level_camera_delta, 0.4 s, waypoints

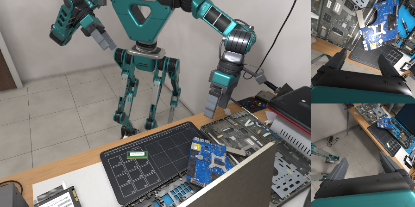R -171 350 804, 63 68 -37, -10 -41 -91, 94. L 207 423 523, -13 97 -19, -63 -22 -74, 94. Camera 1319, 2 62 79, 100 -4 0

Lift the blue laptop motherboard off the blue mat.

R500500500 L536529476502454469500
